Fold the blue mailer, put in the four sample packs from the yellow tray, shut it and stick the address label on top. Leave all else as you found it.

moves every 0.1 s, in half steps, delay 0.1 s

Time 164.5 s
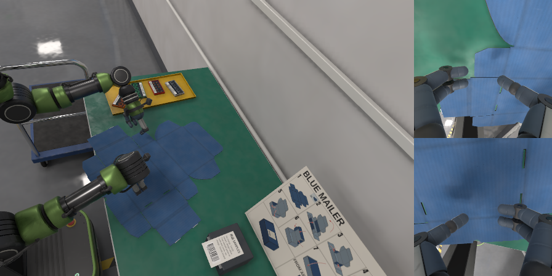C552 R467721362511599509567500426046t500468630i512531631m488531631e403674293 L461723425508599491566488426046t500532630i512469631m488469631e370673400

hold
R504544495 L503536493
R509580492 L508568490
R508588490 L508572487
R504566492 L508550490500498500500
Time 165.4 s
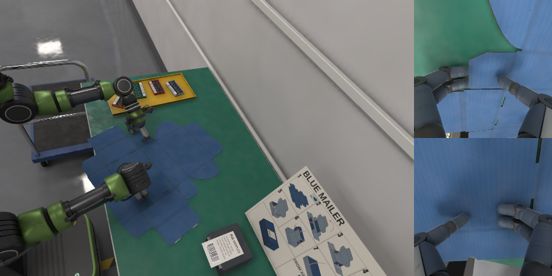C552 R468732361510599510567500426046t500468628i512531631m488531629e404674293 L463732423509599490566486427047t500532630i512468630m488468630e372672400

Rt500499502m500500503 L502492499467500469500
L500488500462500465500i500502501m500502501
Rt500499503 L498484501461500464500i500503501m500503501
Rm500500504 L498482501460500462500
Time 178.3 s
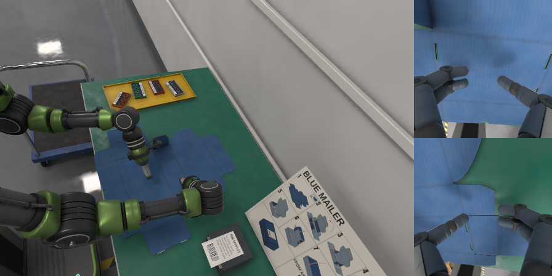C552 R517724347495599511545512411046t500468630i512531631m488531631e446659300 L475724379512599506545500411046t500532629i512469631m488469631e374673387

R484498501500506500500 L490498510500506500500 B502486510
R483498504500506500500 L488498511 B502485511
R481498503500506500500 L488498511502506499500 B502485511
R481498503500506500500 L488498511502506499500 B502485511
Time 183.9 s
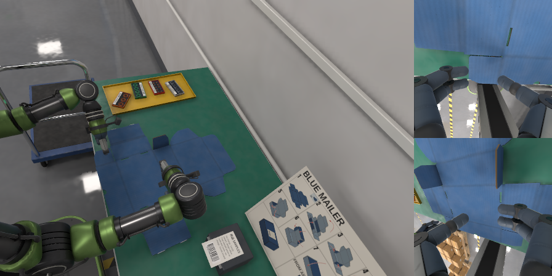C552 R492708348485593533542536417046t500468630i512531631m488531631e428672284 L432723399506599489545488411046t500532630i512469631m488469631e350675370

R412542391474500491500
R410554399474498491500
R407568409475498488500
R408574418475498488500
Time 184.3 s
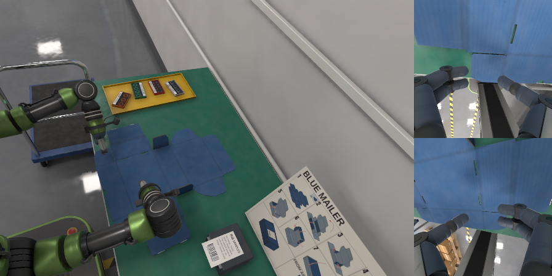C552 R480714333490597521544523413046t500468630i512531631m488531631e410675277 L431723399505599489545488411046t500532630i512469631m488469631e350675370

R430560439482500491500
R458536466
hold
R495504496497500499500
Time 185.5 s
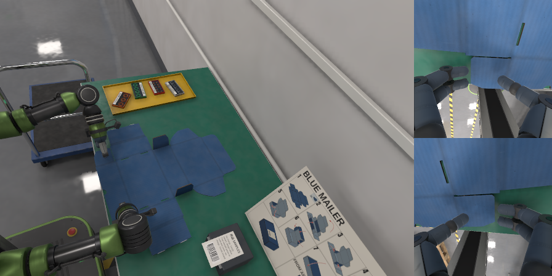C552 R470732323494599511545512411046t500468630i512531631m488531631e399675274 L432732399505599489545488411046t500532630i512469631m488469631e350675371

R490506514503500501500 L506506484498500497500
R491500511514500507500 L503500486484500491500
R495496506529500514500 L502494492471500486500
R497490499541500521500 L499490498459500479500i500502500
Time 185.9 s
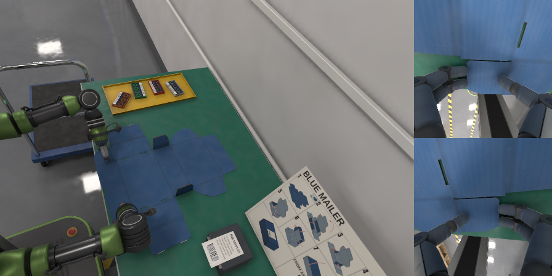C552 R469732325492598516544518412048t500468630i512533630m488533630e399675274 L433732397509598484544482412049t500532630i512467631m488467630e351675371

R499488498546500525500 L497488499454500478500
R498484497548500525500i500497501m500497501 L497484502452500475500i500504500m500503500
R498480497548500525500i500496500m500496500 L497480502452500475500m500504500
R498478497548500525500i500495500m500495500 L497478499452500475500i500505500
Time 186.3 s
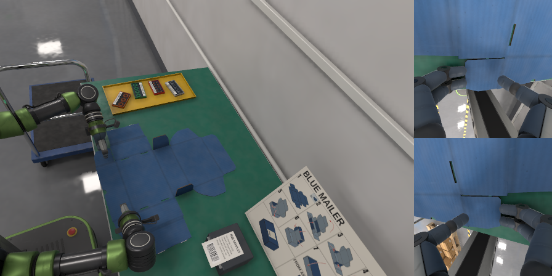C552 R469729325482591537541541418049t500468630i512534631m488534631e403675276 L433730397519591463541459419049t500532630i512466631m488466631e354675373

R497476499545500523500 L497476499455502477500m500505500
R497474502534498518500i500493499m500493499 L499472496467502484500i500507499m500507499
R493470507i500492499m500492499 L502470492i500508499
R491468511i500491499m500491499 L503466483i500509499m500509499
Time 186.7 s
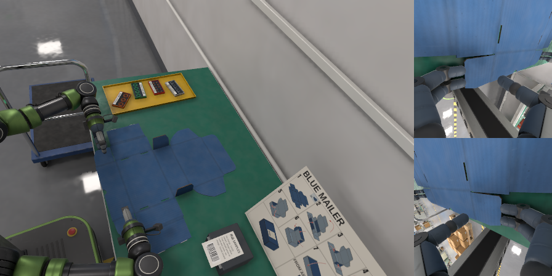C552 R469725324472579555535562430050t500468630i512535631m488535631e407675276 L432725398528579445535438430050t500532630i512465631m488465631e357675376

R486466519i500491499m500490499 L506466477i500509499m500509499
R479458533i500491499 L514458464i500509499m500509499
R470450549m500492500 L522452447
R461452567 L531454428m500505501
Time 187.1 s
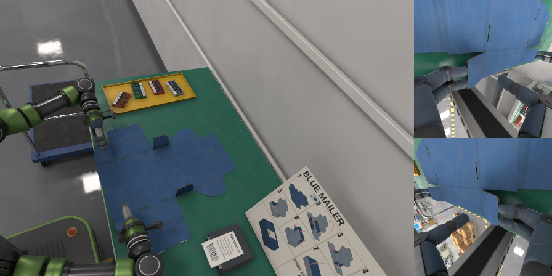C552 R468717328472578556535563431041t500468630i512527628m488527628e405675276 L434717395528578444535437430042t500532630i512473628m488474628e355675374

R455464579m500498502 L536464418m500501503
R452482586i500502503m500502503 L540482413i500498504m500497504
R452502586i500505504m500505504 L541500411i500495504m500494504
R454522582i500507504m500507504 L539520415i500493503m500493503
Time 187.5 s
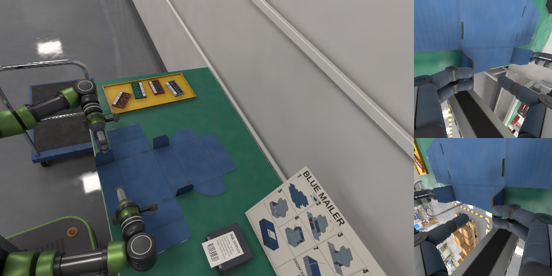C552 R461713341471577556535563431040t500468630i512525630m488525630e400675275 L441713382528578444535437431041t500532630i512475630m488474631e352675371

R458538574i500506501m500506502 L535536423i500494501m500495501
R464556561 L528556435i500495500m500497500
R472566548m500504500 L523568448m500498499
R481552530502502499500i500501499m500503499 L515554468m500498499
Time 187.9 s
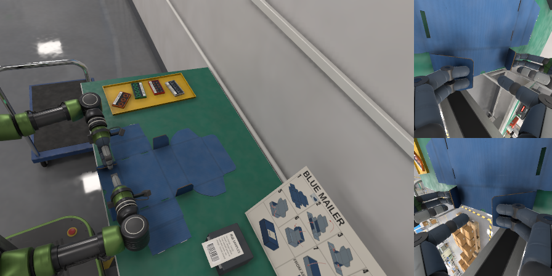C552 R455721352470577557535564431045t500468630i512531631m488530632e400675274 L446721370528577443535436431046t500532630i512469631m488470631e351675372

R490526514 L507524486
R496478498495502496500 L503470501509498503500i500500499m500499500
R497438488488500493500 L503426512522498507500i500501500
R485414474486500493500 L519406521536498510500i500501500m500501500
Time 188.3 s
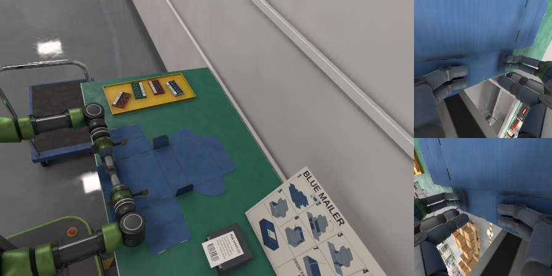C552 R454721353472579555535562430046t500468630i512531630m488532631e399675273 L447720369527580446536440429047t500532630i512469630m488468631e350675372

R469414458487500492500 L537412530546498510500
R452438443489500495500m500499500 L560446532552498513500
R444466432492500496500 L576482530553496515500
R443504427491500497500 L588520523553496515500
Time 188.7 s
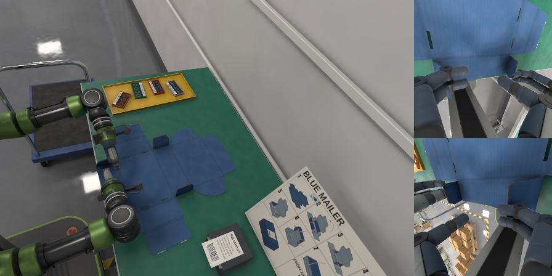C552 R450710346475583550537556426046t500468630i512531630m488532631e390674269 L453710374523591466539460417046t500532630i512469631m488469631e356675375

R449536428489500495500 L594548518551496514500
R460566440 L597566514551496514500
R472578456492498496500 L593568512547494512500
R482562474 L568550507534496508500
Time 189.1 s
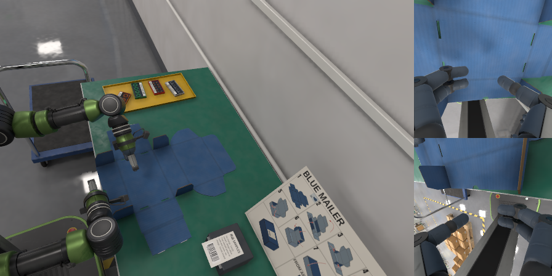C552 R442716336477586546538552423046t500468630i512531630m488531631e380671267 L469718378515599494544488411046t500532630i512469631m488469631e371674378

R491536487 L537526504521498503500
hold
hold
L497500499
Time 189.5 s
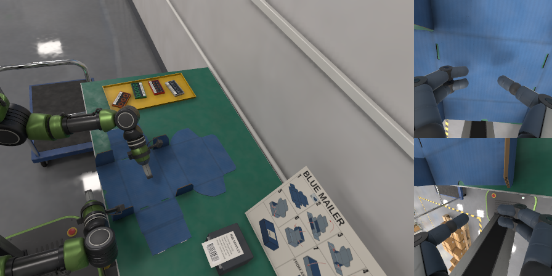C552 R441722333478587545539550423046t500468630i512531630m488531631e379671267 L475723379512599507545500411046t500532630i512469631m488469631e375673378

hold
hold
hold
hold
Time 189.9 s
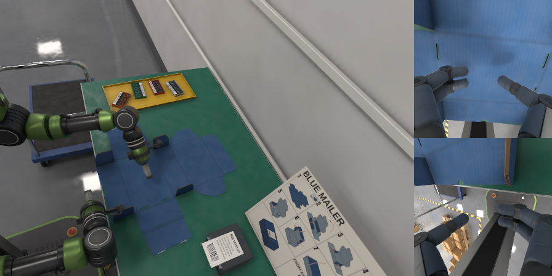C552 R441722333478587544539550423046t500468630i512531630m488531631e379671267 L475723379512599507545500411046t500532630i512469631m488469631e375673378

hold
R507498503 L497516499
R516496509 L498532501
R522494511 L498548501
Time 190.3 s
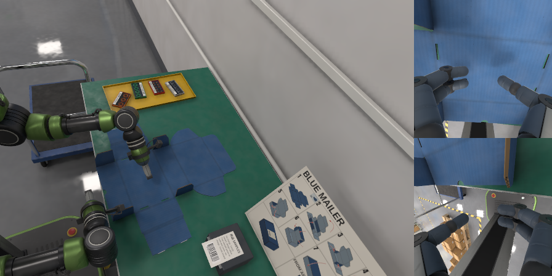C552 R442722334478587544539550423046t500468630i512531630m488531631e380671267 L475725379513599507545500411046t500532630i512469631m488469631e375673378

R523492513 L499552503
R519494511 L500548500
R517492510 L500542500
R519482511502500499500 L497528499
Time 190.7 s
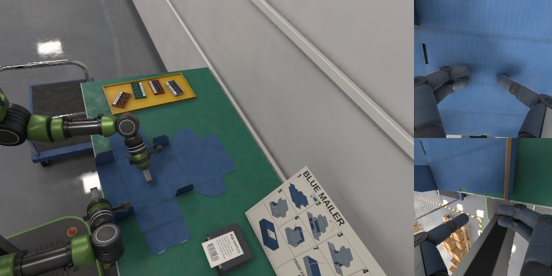C552 R445721336478587544539550423046t500468630i512531630m488531631e384672268 L476732379513599506545500411045t500532629i512469631m488469630e375673378

R523470513502500496500 Lm500500501
R533462516
R537458519504500495500 L496520501t500501502m500500503
R541460521504500495500
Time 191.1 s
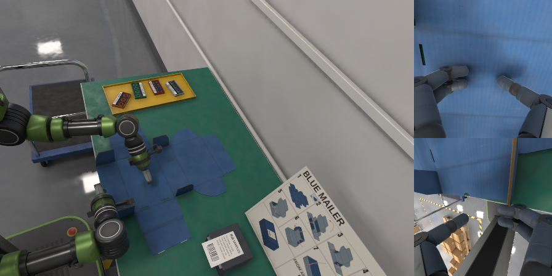C552 R449716338479587545540550423046t500468630i512531630m488531631e387673270 L476732379513599506545499411046t500531628i512469631m488469628e376673378

R545464523503500493500 L496520501501498502500t500501503
R551470526503500493500 Lm500500504
R552476527503500493500i500501501 Lt500502503
R555484528 Lm500501504
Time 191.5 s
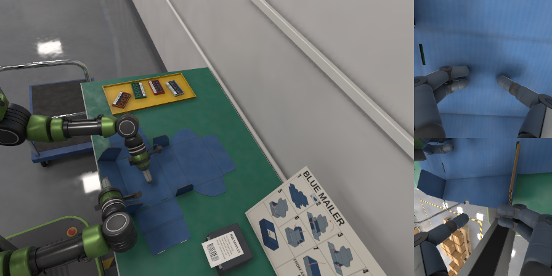C552 R456711341482587547541550424045t500468630i512530630m488531631e393674271 L476732379513599506545499411045t500531629i512469631m488468629e376673378

R556490530504498495500 Lm500501504
R556496530 Lt500502503
R556504530i500503502 L496516501t500502503m500500504
R555510528i500504502 L496488501
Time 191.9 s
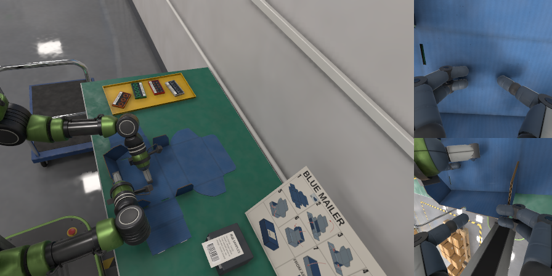C552 R466709346484586548543550425045t500468630i512528630m488531631e401675274 L476732379513599506545499411045t500532630i512469631m488469630e376673378

R552516527502500499500 L497456502m500500504
R550516527i500505502 L500428517497500507500
R546516525502500496500i500505502 L505408533495500511500t500500499m500499500
R543514524504500492500 L507408553491500518500t500499498m500500498
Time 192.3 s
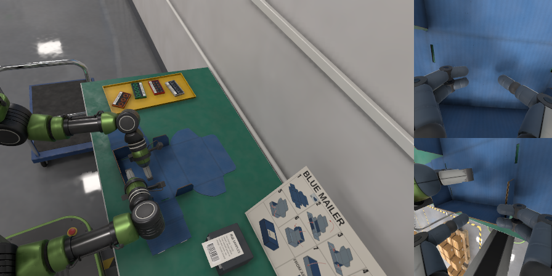C552 R473711349485587548543549424045t500468630i512532631m488528628e409675278 L476724381510599505545500411047t500533632i512469631m488469634e377673379

R539512522508500487500m500504503 L508416569488500525500m500500497
R532512519510500483500i500502500m500505504 L512424579486500529500
R526510516511500481500i500500499m500506504 L516434584484500530500
R519512511513500479500i500498499m500507505 L521456587484500533500
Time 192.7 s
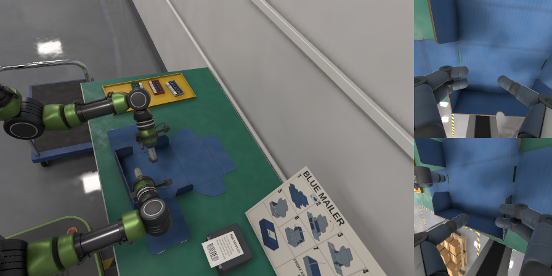C552 R479711353492586551547548426045t500468630i512533632m488527628e412675279 L477711392496600498545500411046t500532630i512469631m488469631e390668385

R514512510513500479500m500509505 L526480591483500536500
R513514508513500479500 L531500595481500540500
R510514508512498482500m500511505 L531508592481500537500
R506512505510500486500m500510504 L523506566487500528500
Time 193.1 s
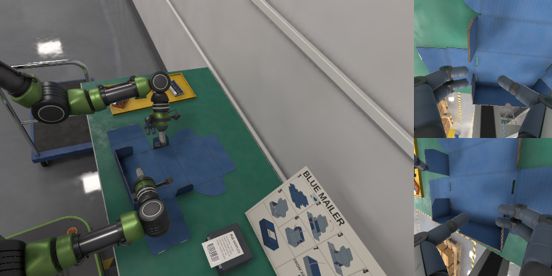C552 R483712355502583556554546429045t500468630i512532631m488529630e411675278 L482710409473595486545500411046t500532630i512469631m488469631e408657397

Rm500510504 L509502535493500514500
hold
Rm500510504
Rm500509503
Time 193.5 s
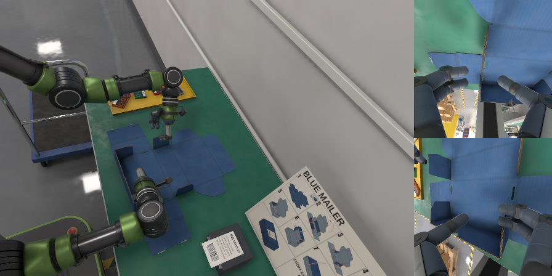C552 R483712355505582558555546430046t500468630i512532631m488531632e410675278 L483710412469594484545500411046t500532630i512469631m488469631e413651401

Rm500508502 L500500500
hold
hold
R495510496501500502500
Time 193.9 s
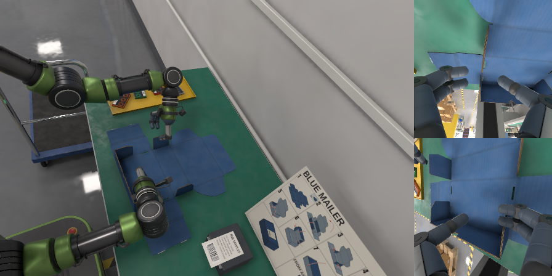C552 R484712355505582557555546430046t500468630i512532631m488531631e410675278 L483710412469594484545500411046t500532630i512469631m488469631e413651401

Rm500507502
hold
L498500497
Rm500507502
hold
L499498498
Rm500507502
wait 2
L499512498499500503500t500495500i500505500m500505500
Rm500507502 L499526498497500507500
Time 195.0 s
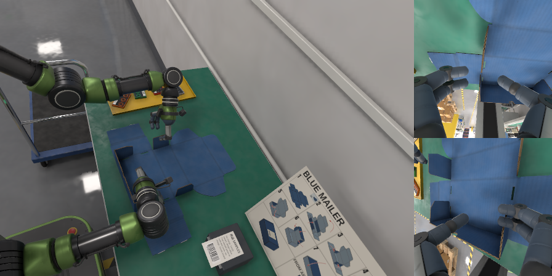C552 R484712355505582557555546430046t500468630i512532631m488531631e410675278 L483710411469594484545500411046t500532630i512469631m488469631e413651401

L499538498496500508500t500495500i500505500m500505500
L498542501496500508500t500495500i500505500m500505500
L498542501496500508500t500495500i500505500m500505500
Rm500507502 L498540501496500508500t500495500i500505500m500505500
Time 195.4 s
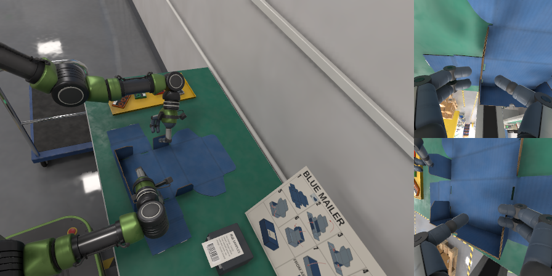C552 R484712355505582557555546430046t500468630i512532631m488531631e410675278 L483716411465592482545500411033t500526630i512476631m488475631e418647403

L497528499t500495500i500505500m500505500
Lt500495500i500505500m500505500
Lt500495500i500505500m500505500
Lt500495500i500505500m500505500
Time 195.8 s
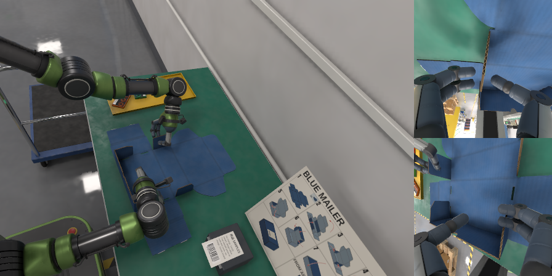C552 R484712355505582557555546430046t500468630i512532631m488531630e410675278 L483720412462591481545500411020t500519630i512482631m488482631e421643404

Lt500495500i500505500m500505500
L499498498t500495500i500505500m500505500
Lt500495500i500505500m500505500
Lt500495500i500505500m500505500
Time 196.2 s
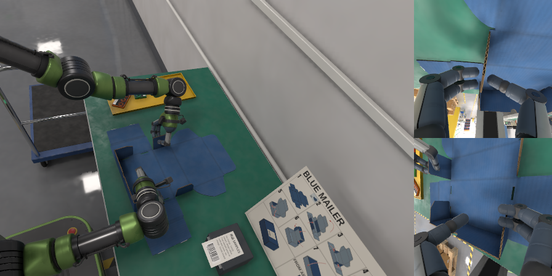C552 R484712355505582557555546430046t500468630i512532631m488532630e410675278 L483720412463591481545500411010t500514630i512487631m488487631e421643404

Rm500506503 Lt500495500i500505500m500505500
Lt500495500i500505500m500505500
Lt500495500i500505500m500505500
Lt500497498i500502499m500502499
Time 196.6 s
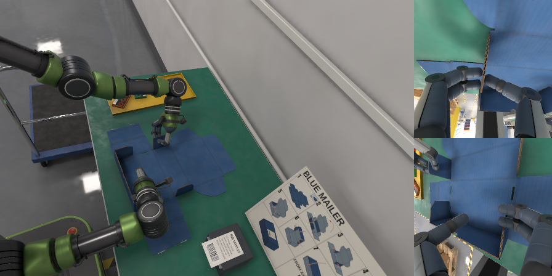C552 R484712355505582557555546430046t500468630i512532631m488531631e410675278 L483720412463591481545500411000t500509631i512492631m488492631e421643404

L495504496502500496500t500492493i500506496m500506496
L491508494507500488500t500486488i500510492m500510492
Rm500506503 L484508491513500477500t500485488i500511492m500511492
L478506489518500466500t500486490m500511494
